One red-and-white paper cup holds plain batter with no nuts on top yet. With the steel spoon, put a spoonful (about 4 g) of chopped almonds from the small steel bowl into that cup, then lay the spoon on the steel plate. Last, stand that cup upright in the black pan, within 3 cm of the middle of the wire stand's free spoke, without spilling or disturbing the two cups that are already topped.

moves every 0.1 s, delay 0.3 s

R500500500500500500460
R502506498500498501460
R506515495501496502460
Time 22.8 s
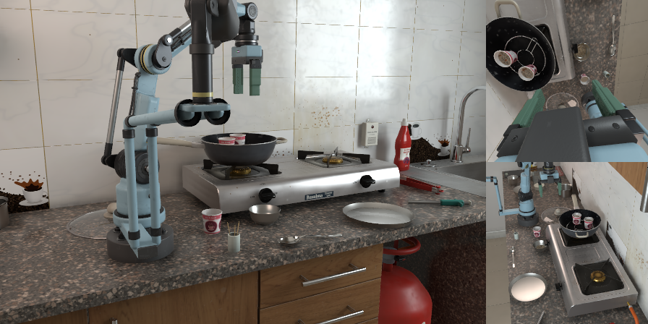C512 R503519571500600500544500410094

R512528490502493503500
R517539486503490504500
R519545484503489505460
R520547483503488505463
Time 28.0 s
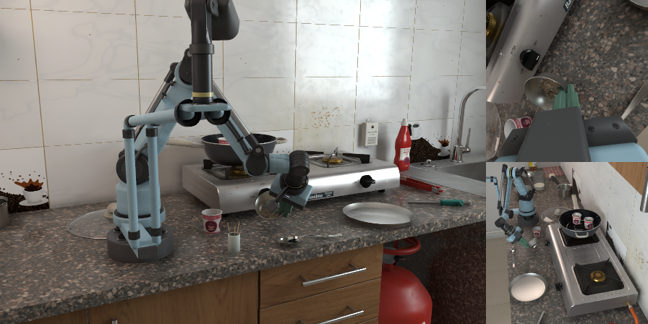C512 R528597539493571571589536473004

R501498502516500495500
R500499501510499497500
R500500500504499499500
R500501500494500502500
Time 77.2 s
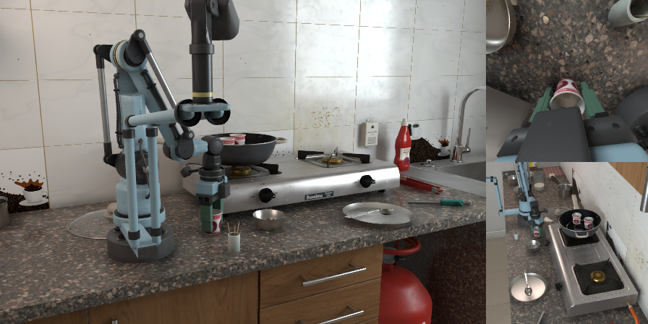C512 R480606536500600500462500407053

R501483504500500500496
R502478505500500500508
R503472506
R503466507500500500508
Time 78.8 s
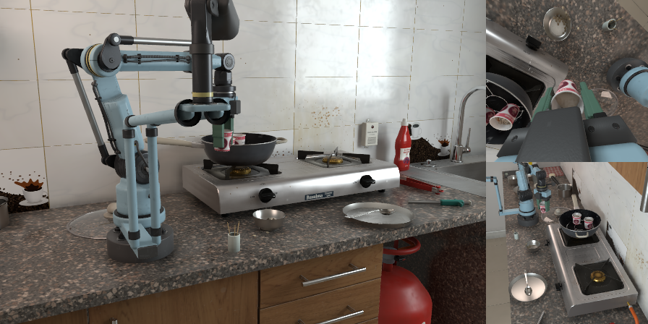C512 R488551555500600500462500407049

R521494552
R522497553
R521501552
R521506551
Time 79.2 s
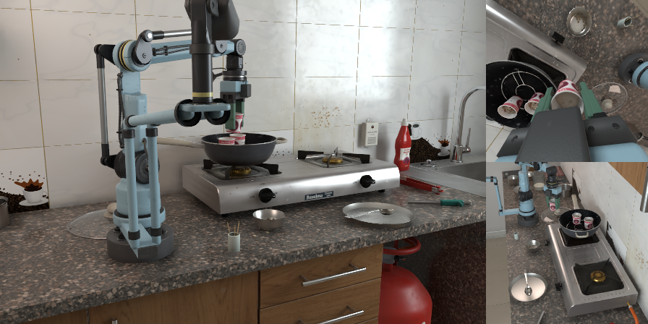C512 R495543574500600499462499407049

R519514547
R517522540
R512528529
R509532521
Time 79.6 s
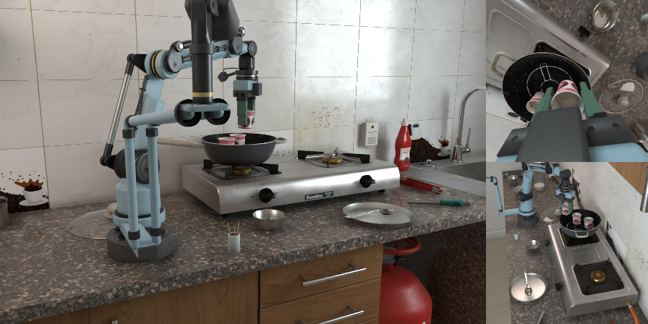C512 R504544595499600499462499407049

R505532513
R503529507
R502524503
R501520502
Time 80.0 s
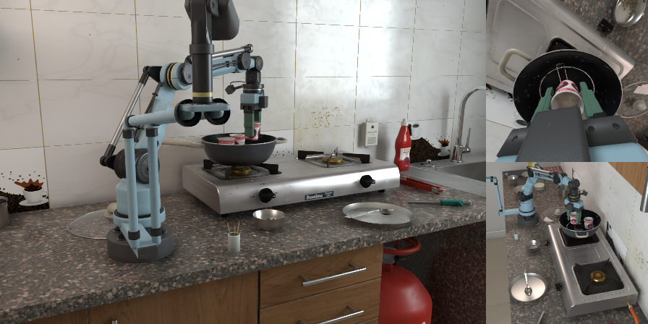C512 R509557607500600500462500407049

R501515501
R500511500
hold
hold
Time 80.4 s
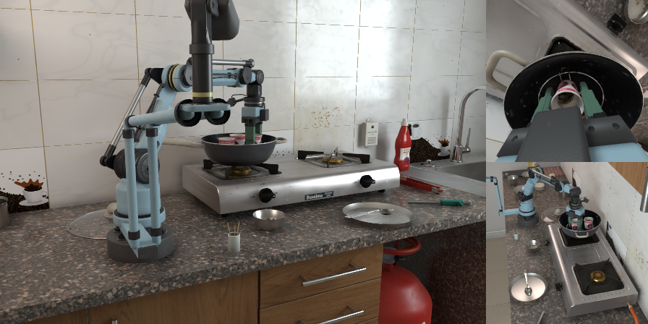C512 R509565608500600500462500407049

hold
hold
hold
hold
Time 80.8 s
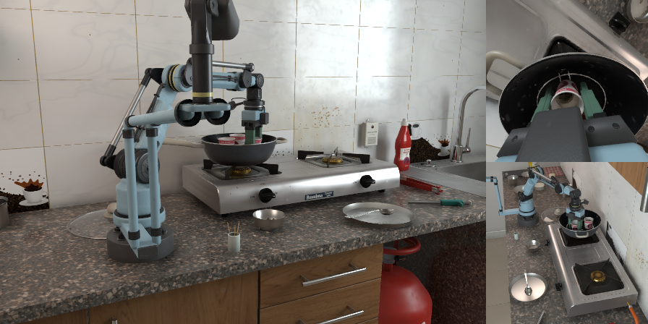C512 R509567608500600500462500407049

hold
hold
R500500500500500500520
hold
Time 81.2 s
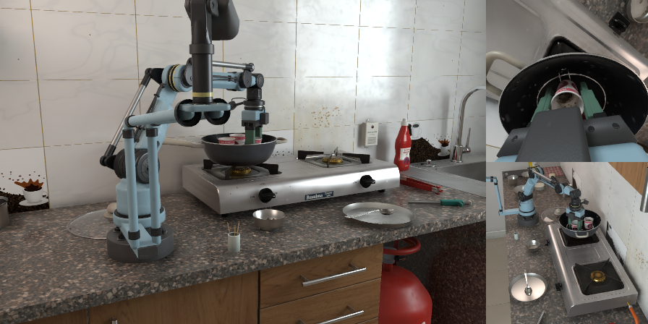C512 R509567608500600500462500407049

hold
hold
hold
hold
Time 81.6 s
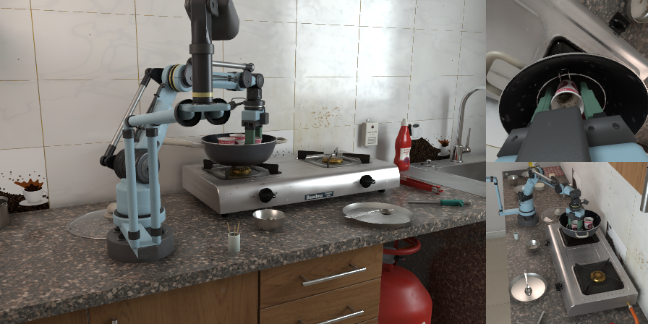C512 R509567608500600500462500407055

R500499500
R500493500
R500484500
R501474499
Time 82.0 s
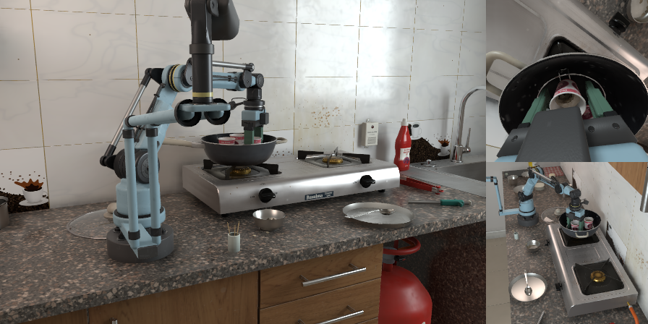C512 R509567608500600500462500407069

R502467497
R503461493
R505459490
R507459485
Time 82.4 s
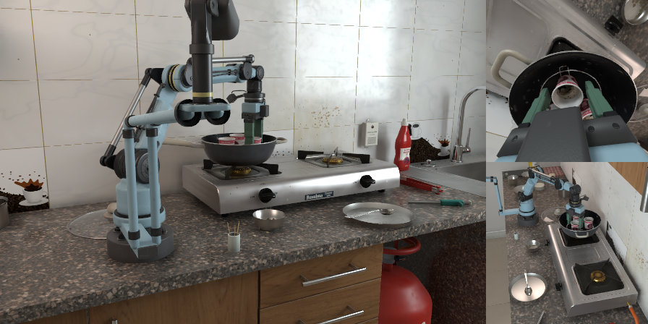C512 R509559607500600500462500407069

R509463482
R509471482
R507481486
R504491492
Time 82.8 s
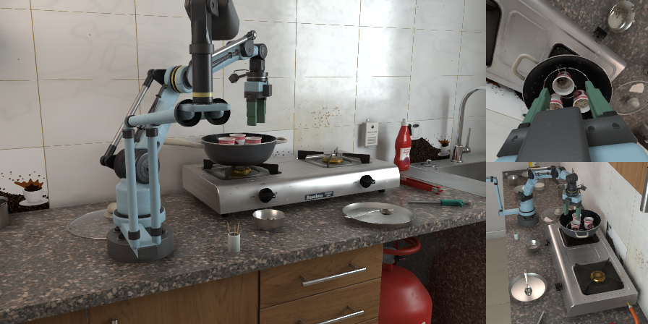C512 R511543603500600500462500407069

hold
hold
hold
hold
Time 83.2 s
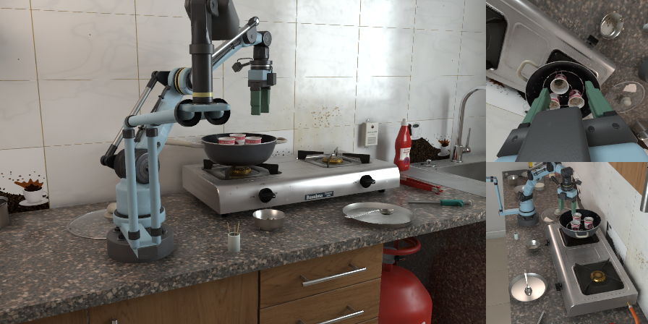C512 R514536598500600500462500407069

hold
hold
hold
hold
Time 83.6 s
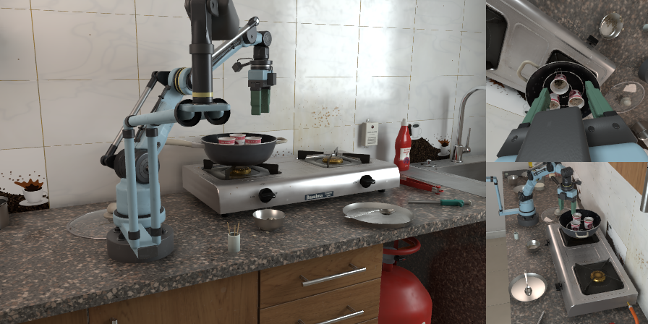C512 R514536598500600500462500407069

hold
hold
hold
hold
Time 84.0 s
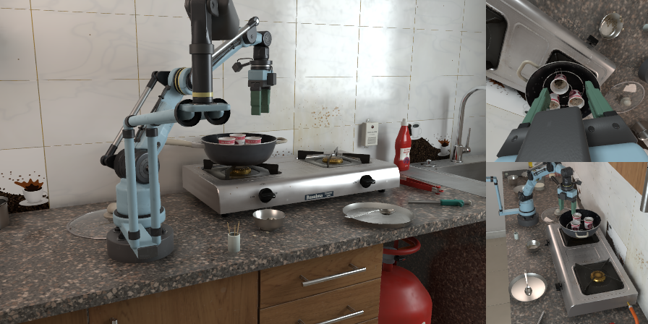C512 R514536598500600500462500407069

hold
hold
hold
hold
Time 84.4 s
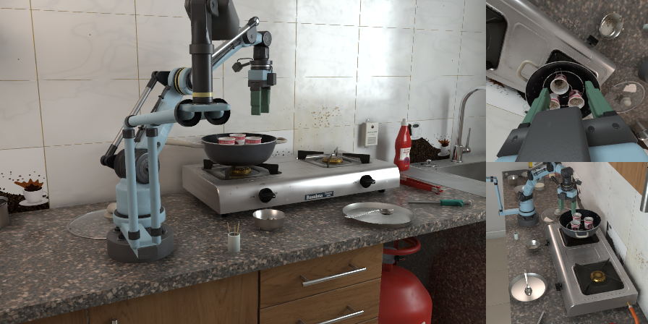C512 R514536598500600500462500407069

hold
hold
hold
hold
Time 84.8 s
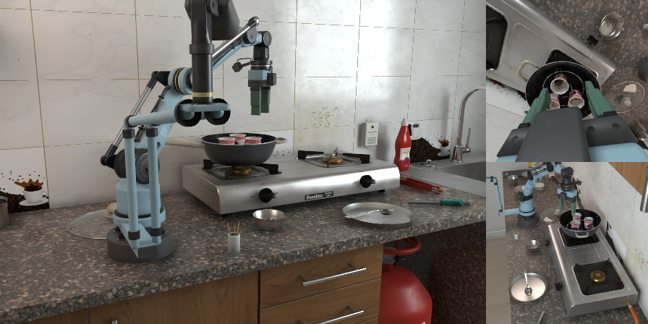C512 R514536598500600500462500407069

done
